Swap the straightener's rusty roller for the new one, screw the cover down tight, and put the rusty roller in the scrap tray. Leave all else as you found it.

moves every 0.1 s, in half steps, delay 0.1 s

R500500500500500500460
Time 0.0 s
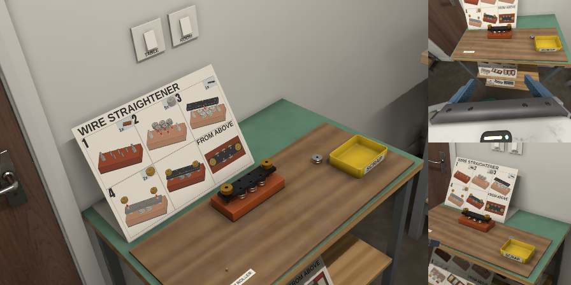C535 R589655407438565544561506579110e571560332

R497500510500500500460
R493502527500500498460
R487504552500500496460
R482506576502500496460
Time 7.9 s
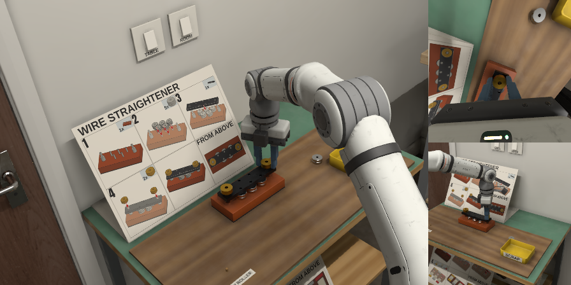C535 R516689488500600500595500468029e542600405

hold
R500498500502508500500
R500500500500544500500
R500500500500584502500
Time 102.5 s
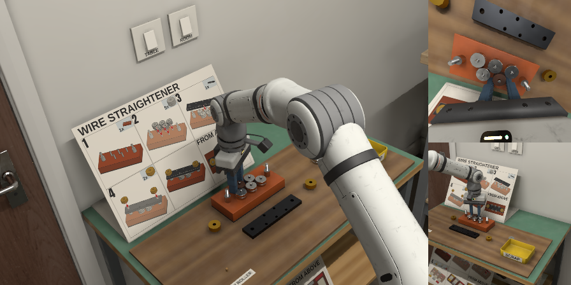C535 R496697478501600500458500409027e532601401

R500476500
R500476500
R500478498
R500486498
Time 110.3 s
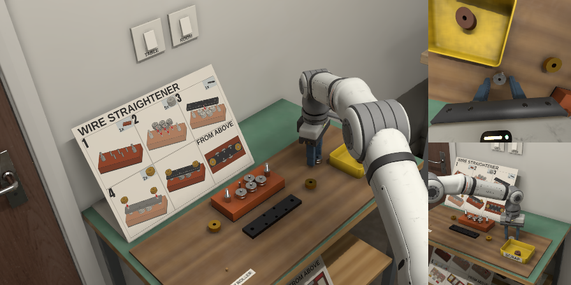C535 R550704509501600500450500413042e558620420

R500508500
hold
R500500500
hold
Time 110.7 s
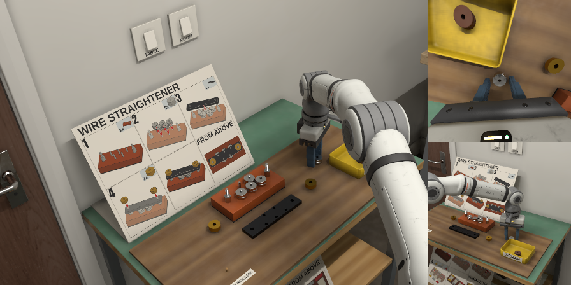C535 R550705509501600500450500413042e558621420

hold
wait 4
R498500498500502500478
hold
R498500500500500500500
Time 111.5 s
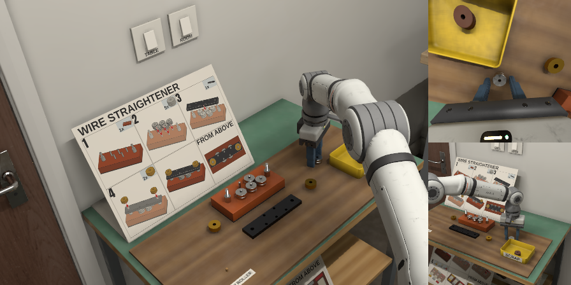C535 R550705509501600500450500414040e558621420

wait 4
R502500500500500500490
hold
hold
hold
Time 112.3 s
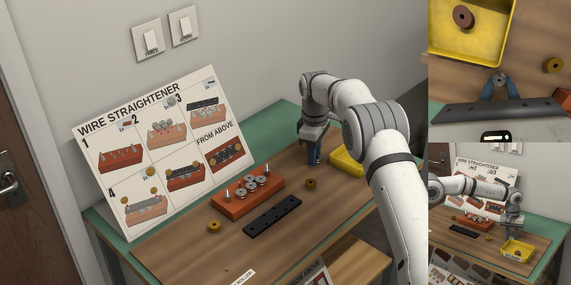C535 R550705509501600500450500414027e558621420

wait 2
R500482500
R500462500
R498432498
R491416495
R466422481500498500500
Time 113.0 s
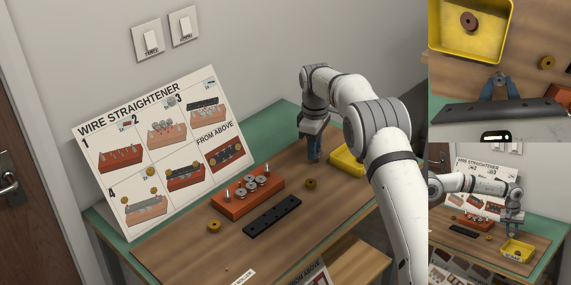C535 R550698509501600500449500414027e558618419

R438442464500496500500
R419468452500496500500
R410488447500496500500
R406500447498494500500
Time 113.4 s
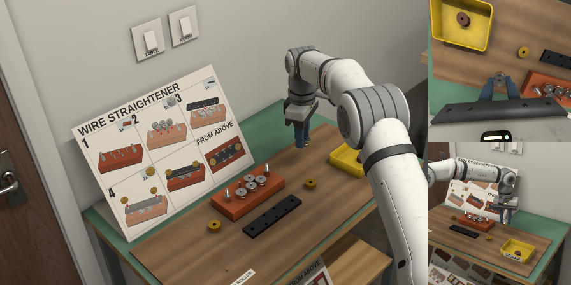C535 R538685502501600500451501413027e553607412

R404500447498494500500
R406498445500496500500
R406498445500496500500
R406498445500494502500
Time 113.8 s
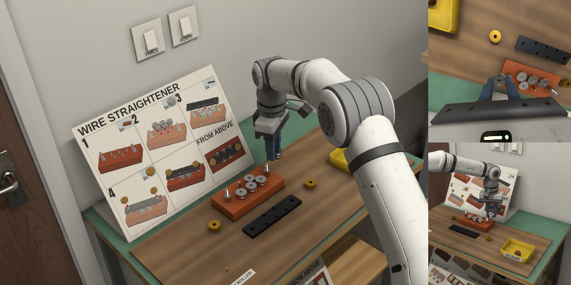C535 R518685491501600500454500411027e544601405

R408502447498494502500
R423508456500496500500
R442516466500498500500
R468524483
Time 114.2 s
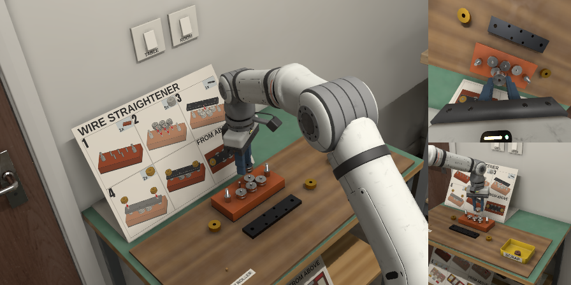C535 R500686480501600500458501409027e535597399

R489526495
R500518500
hold
hold
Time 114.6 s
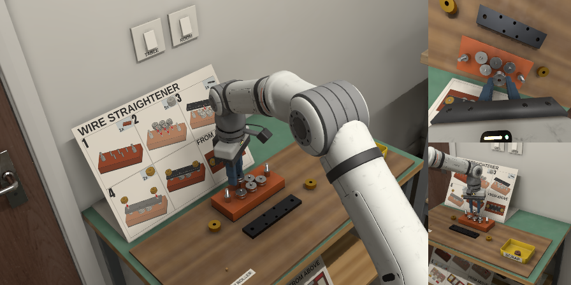C535 R496691478501600500458500409027e533599399

hold
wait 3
R500502500
R500506500
R500510500
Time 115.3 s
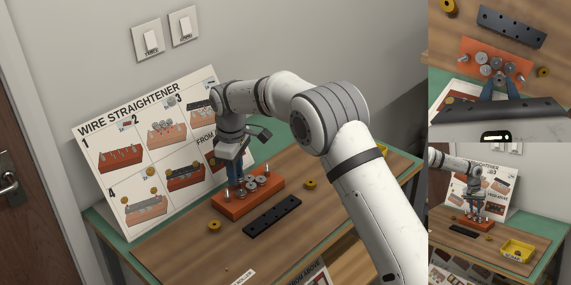C535 R496691478500600500458500409027e533599399

R500510500
R500510500
R502510500
R502512500
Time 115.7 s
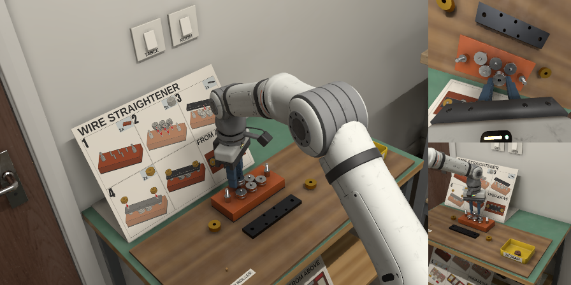C535 R496693478500600500458500409027e533599400

R500512500
R500512500
R500510500
R502510500
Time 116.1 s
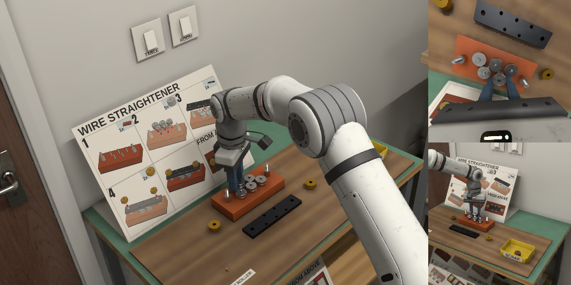C535 R496696478500600500458500409027e532600401

R502510500
R500508500
hold
hold
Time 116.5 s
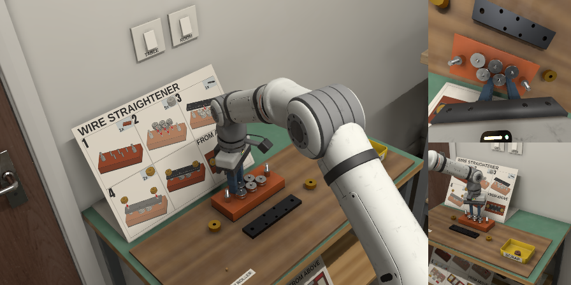C535 R496698478501600500458500409027e532601401

R500502500500498500510
R500502500500498500506
R502502500500500500500
hold
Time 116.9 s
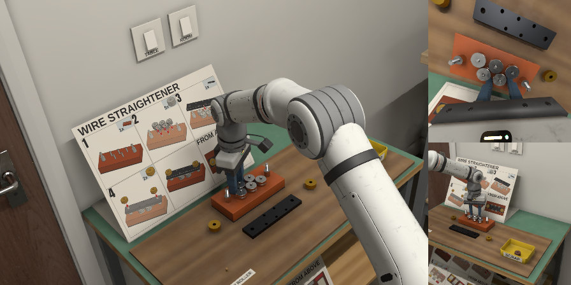C535 R496698478500600500459500409032e532601401

R500494498500500500517
R500478498
R505458493500496500500
R515444484500486500500
R531446471500462498500
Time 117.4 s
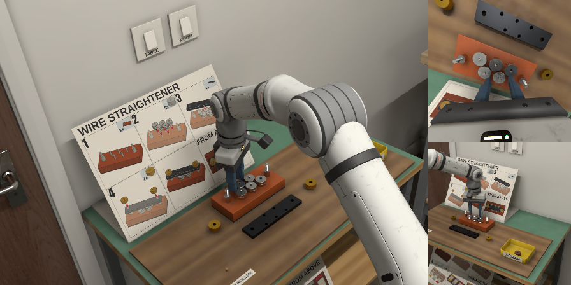C535 R496693478500600500459500409042e533599400

R544462457500432500500
R551486449500412500500
R557496444500406500500
R557502444500406500500
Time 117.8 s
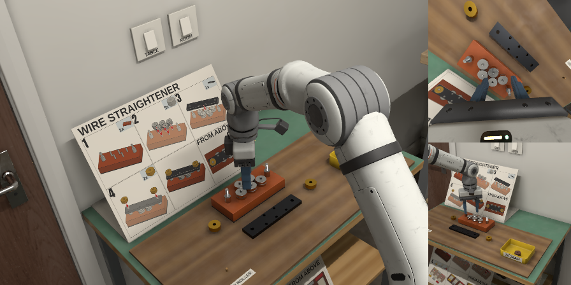C535 R504686470500600500502500400050e538588392

R547510451500410498500
R536524462500432498500
R526540475500464500500
R515546486500486500500
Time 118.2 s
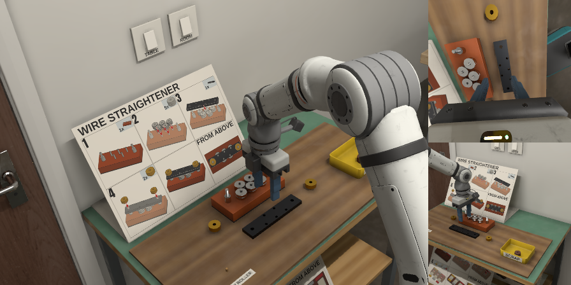C535 R514688459500600501560500420050e544581385

R505542493
R502528498
R500514500
hold
